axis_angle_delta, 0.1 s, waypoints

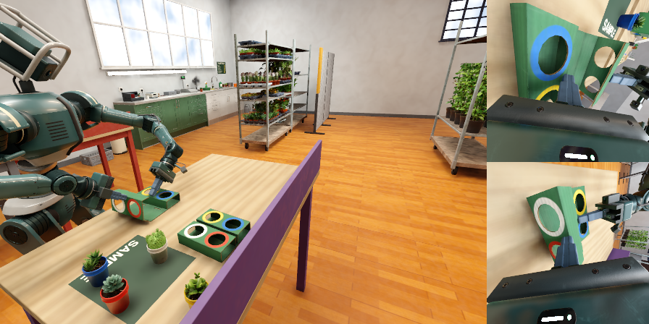R 349 -164 102, 38 67 -64, 31 55 77, 0. L 412 -51 52, -37 -67 -64, -32 -56 77, 0. Base. Camera 764 -913 501, 3 93 -36, 100 -5 -4

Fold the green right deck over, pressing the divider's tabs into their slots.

right position: 1.6 2.7 -0.2; rotation: -0.77 0.63 0.07 2.4
left position: -0.2 -0.2 -0.6; rotation: 0.99 0.06 -0.10 0.4
base: 0.0 0.0 0.0
